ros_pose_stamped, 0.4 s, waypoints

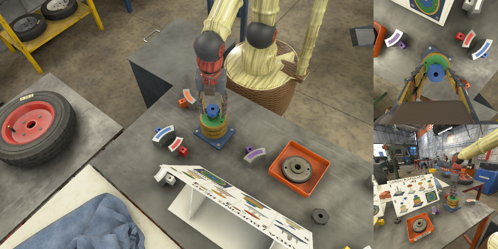R 489 75 150, 1 0 -100, 49 -87 1, 57. Camera 961 457 935, -38 -44 -81, -62 77 -12
pose: {position: {x: 0.4886, y: 0.0747, z: 0.1502}, orientation: {x: 0.968, y: 0.252, z: 0.005, w: 0.001}}
gripper: {position: 0.0572}

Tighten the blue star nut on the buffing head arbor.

pose: {position: {x: 0.4881, y: 0.0747, z: 0.1503}, orientation: {x: 0.770, y: 0.638, z: 0.006, w: 0.006}}
